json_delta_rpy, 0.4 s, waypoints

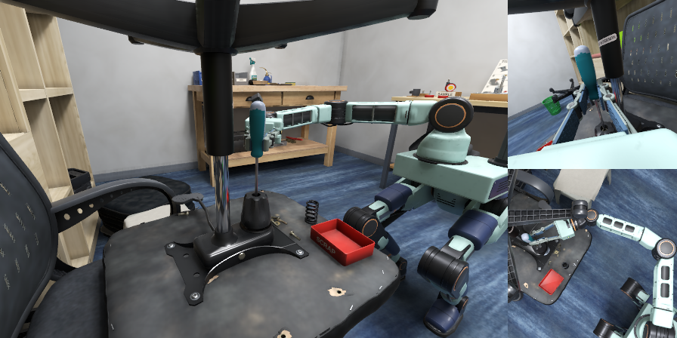R 702 -41 772, 57 82 0, 82 -57 1, 21. Base. Camera 942 390 886, -45 -83 -33, -88 47 0

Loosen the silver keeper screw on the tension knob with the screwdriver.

{"arm": {"position": {"x": 2.0, "y": 1.4, "z": 5.1}, "rotation": {"roll": -0.5, "pitch": 0.0, "yaw": -3.3}, "grip": 0.00}, "base": {"forward": -0.2, "left": 0.1, "turn_left": 0.0}}
